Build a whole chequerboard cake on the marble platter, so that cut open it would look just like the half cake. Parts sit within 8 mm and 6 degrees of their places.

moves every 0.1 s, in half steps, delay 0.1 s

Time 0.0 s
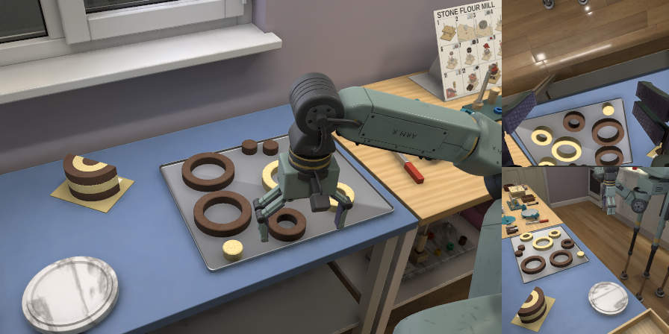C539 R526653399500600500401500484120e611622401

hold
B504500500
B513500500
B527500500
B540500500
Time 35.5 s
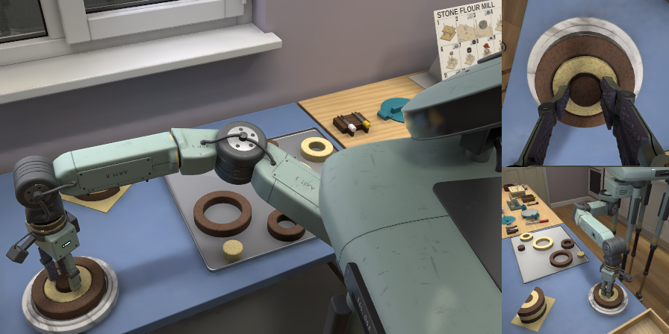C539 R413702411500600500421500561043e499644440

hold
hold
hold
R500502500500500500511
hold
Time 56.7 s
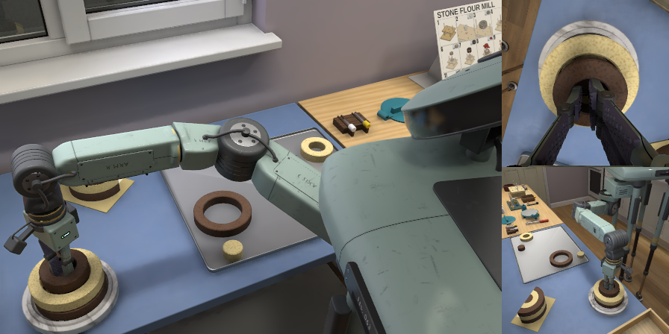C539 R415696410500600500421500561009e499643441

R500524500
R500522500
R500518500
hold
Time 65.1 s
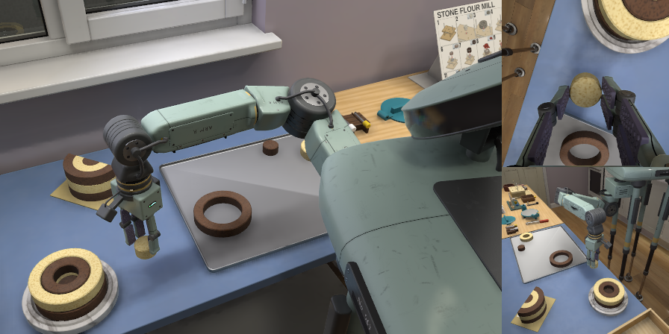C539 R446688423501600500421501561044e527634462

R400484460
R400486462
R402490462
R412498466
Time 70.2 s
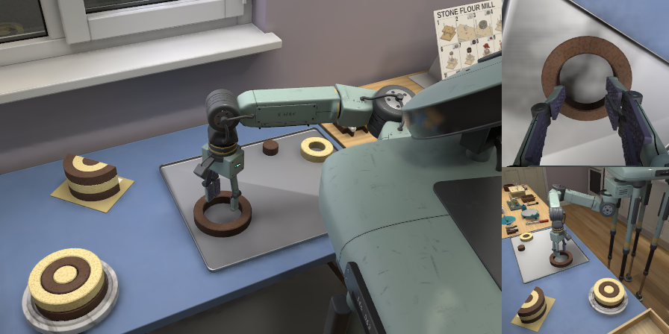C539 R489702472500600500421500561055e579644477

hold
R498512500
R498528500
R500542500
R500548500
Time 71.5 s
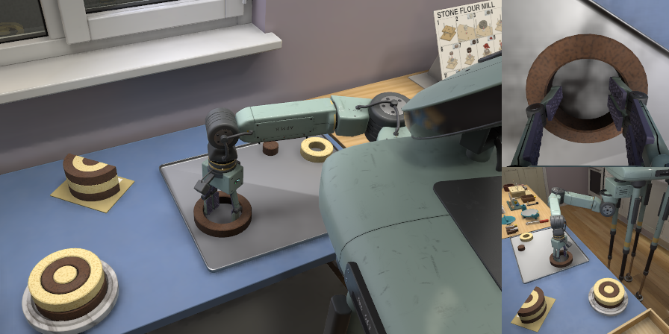C539 R489713472500600500421500561065e579649479

hold
hold
hold
R500498500
R500494500
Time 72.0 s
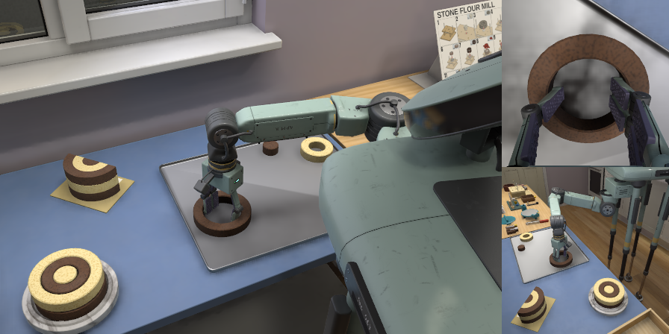C539 R489713472500600500421500561067e579649479

R500486500
R500476500
R498460498
R494448494
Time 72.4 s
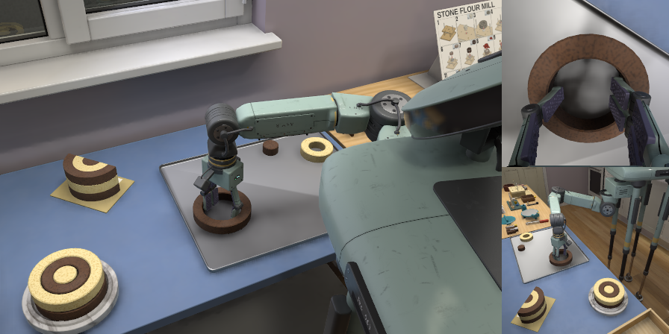C539 R488708472500600500421500561067e579646478

R481450483
R467462471
R467478473
R477488481
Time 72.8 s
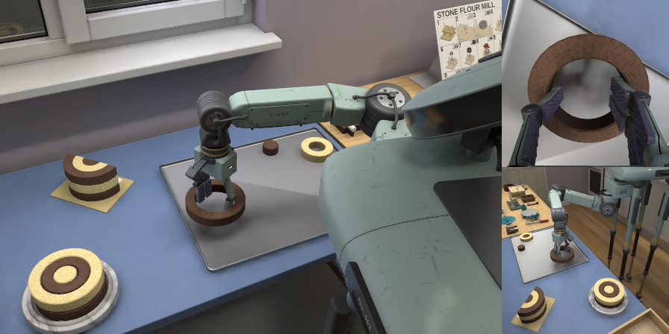C539 R484700468500600500421500561067e575643477

R490496490
hold
hold
hold
R485496489
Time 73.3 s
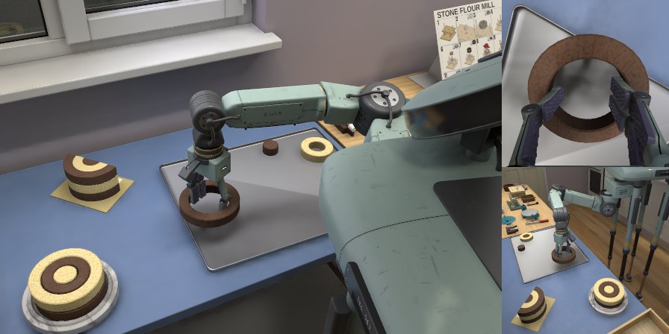C539 R482699466500600500421500561067e571642477

R469492473
R444488452
R429486441
R419484432
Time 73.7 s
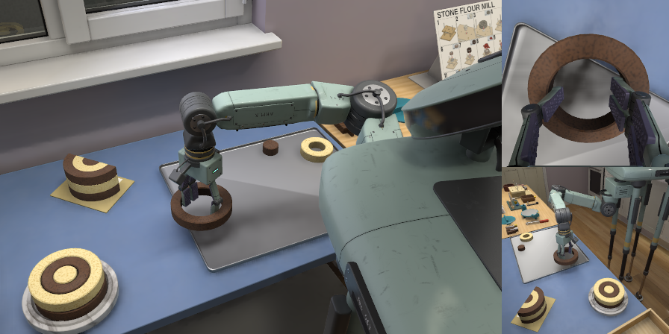C539 R475698461500600500421500561067e564640477

R413482426
R412482424
R415482426
R413480426
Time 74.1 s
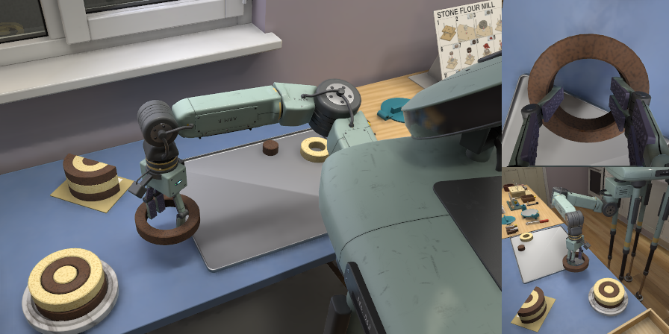C539 R455694445501600500421500561067e539638470

R411480426
R413482426
R412482424
R413484426
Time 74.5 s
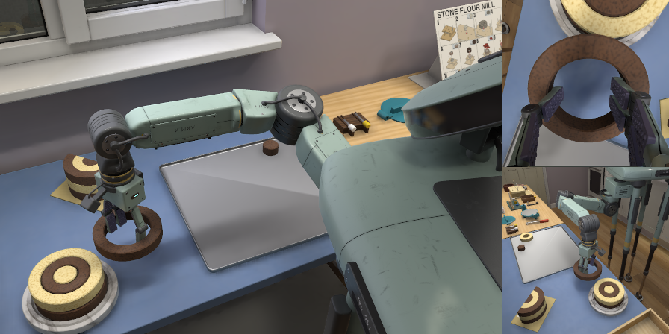C539 R437690429501600500421500561067e519637458

R415486428
R417494430
R427502439
R448512458
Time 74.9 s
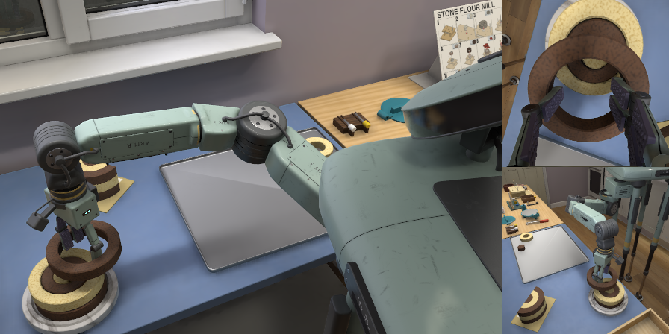C539 R421688416501600500421501561067e505638446

R473516479
R490512494
hold
hold
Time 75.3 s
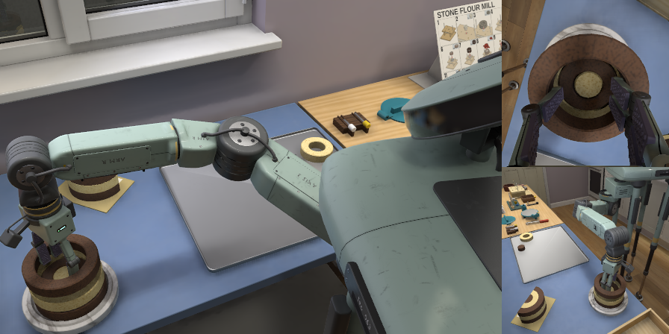C539 R414691410500600500421500561067e499640438

hold
R502510500
R502520500
R500524502
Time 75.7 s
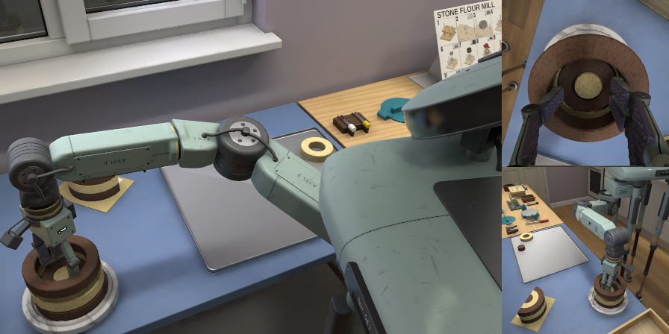C539 R414693410500600500421500561067e499641439

R500518502
R500510500
hold
hold
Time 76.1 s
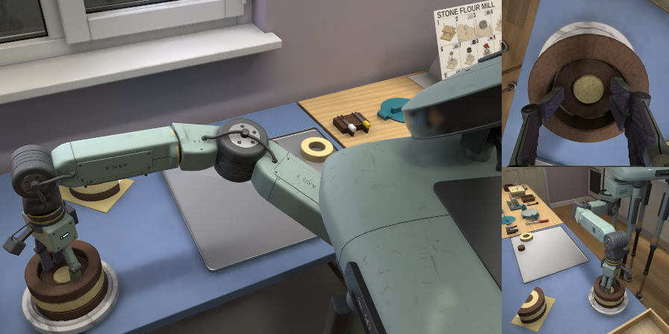C539 R414695410500600500421500561067e499642440

hold
R500502500500500500490
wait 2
R500500500500500500492
hold
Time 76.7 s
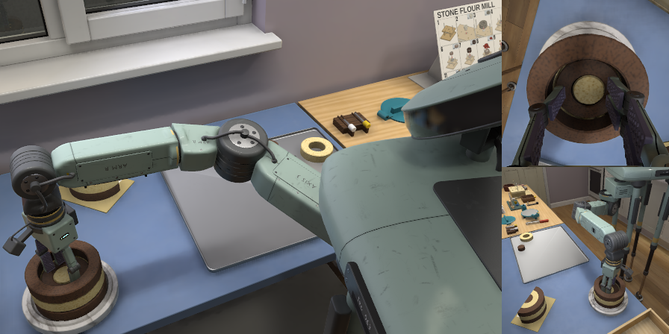C539 R414695410500600500421500561057e499642440

hold
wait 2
R500482500
R500464502
R506452506
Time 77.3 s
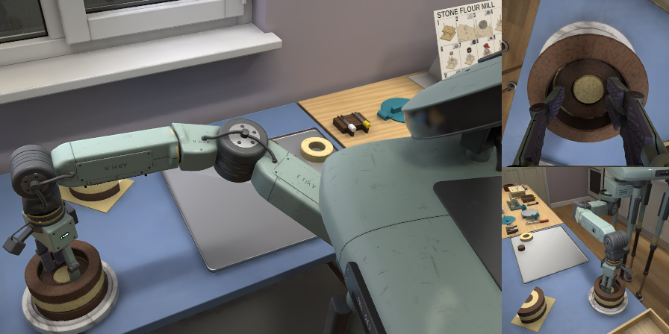C539 R414694410500600500421500561057e499642439

R517452517500500500460
R540464538500500500460
R563480559500500500460
R577494573500500500460
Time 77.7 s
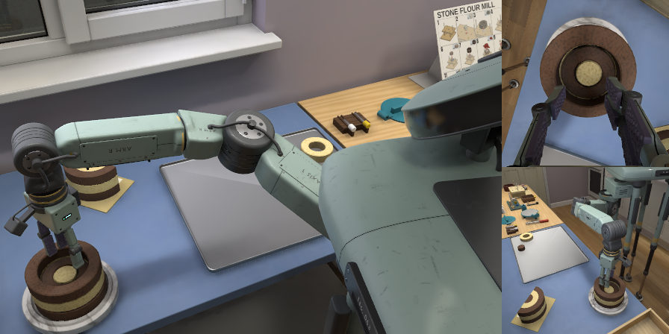C539 R418685414500600500421500561051e503637442

R582502576500500500460
R582506578500500498466
R586508582
R584508580
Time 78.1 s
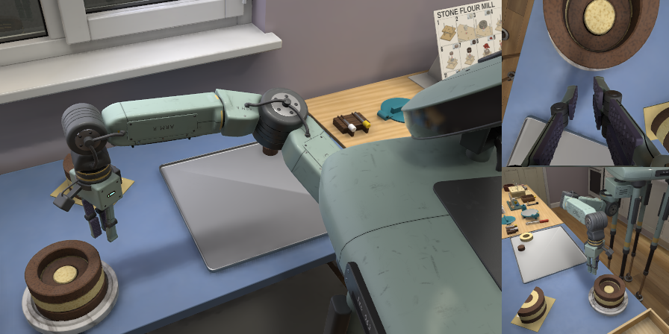C539 R434685429499600501421499561017e520635458

R584508580
R582508576
R582510576
R584510580
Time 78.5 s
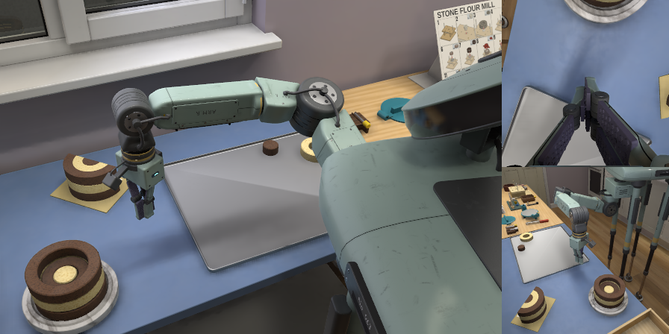C539 R452686445500600501421499561000e539635469

R584508580
R582508578
R584510578
R584510578
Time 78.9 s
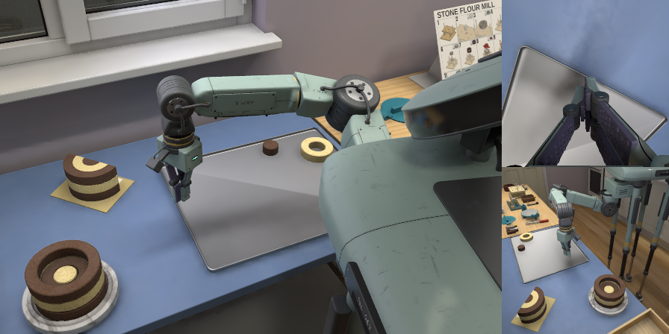C539 R469688462500600500421499561000e558637475

R582510578
R582508576
R584508580
R584508580
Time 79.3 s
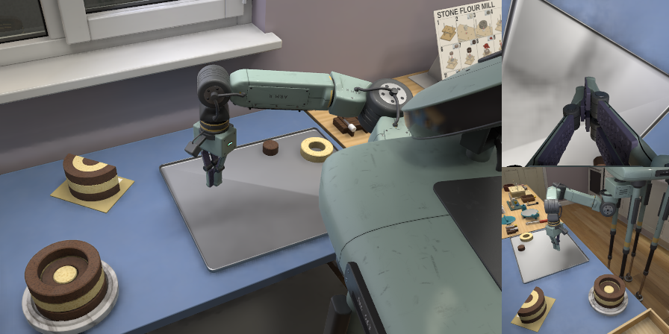C539 R487690478500600500421500561000e576640476

R584510578
R582510576
R582508578
R582508578
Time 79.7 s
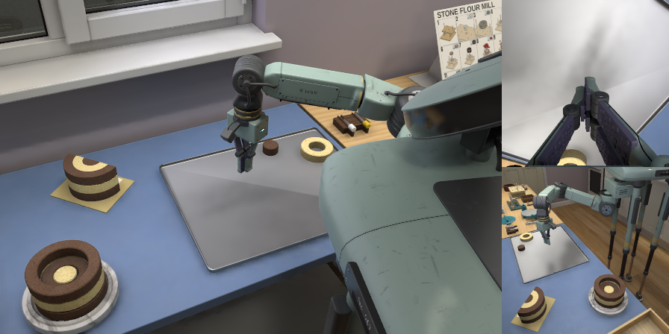C539 R506692496500600500421500561000e595644474

R582510578
R582510578
R582508576
R582508578
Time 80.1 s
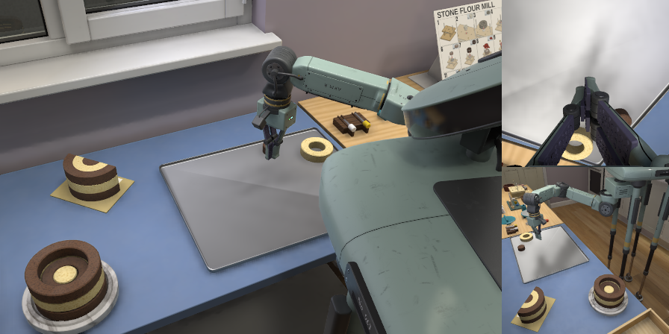C539 R522694510500600500421500561000e603646472

R582510578
R582512576
R580512576
R575518571
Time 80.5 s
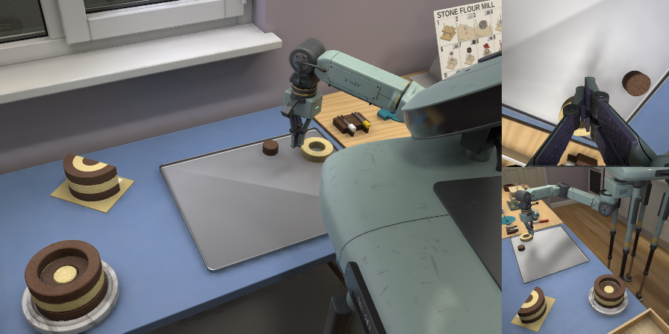C539 R541696528500600500421500561000e609649470

R563524559
R544526540
R521522521
R506514508
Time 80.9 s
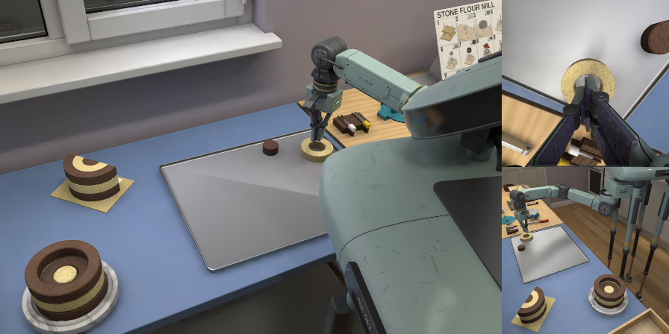C539 R552700538500600500421500561000e610652470

hold
hold
hold
hold
R500510500
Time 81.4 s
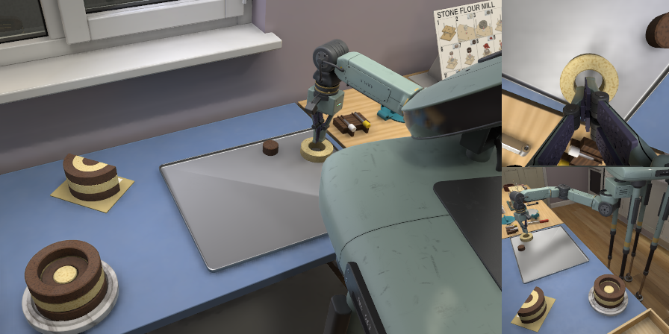C539 R553702539500600500421500561000e611653470

R498520500
R498528500
R498528500
R500526500
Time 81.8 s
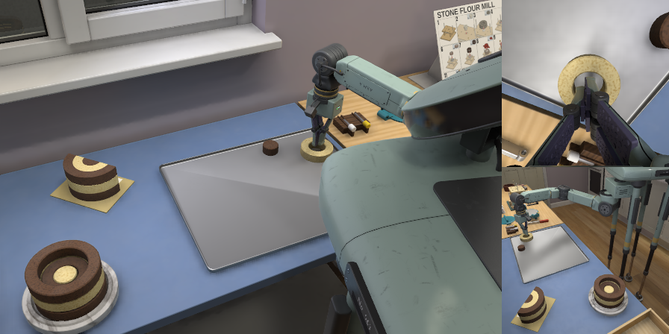C539 R553706539500600500421500561000e611655471

R500524500
R500522500
R500516500
R502508500
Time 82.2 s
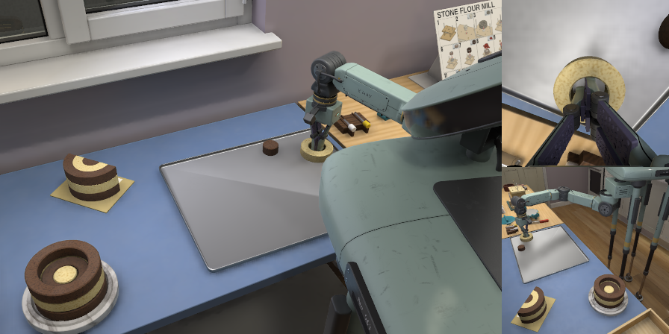C539 R553711539500600500421500561000e611657471

R500502500500500500510
R500500500
hold
hold
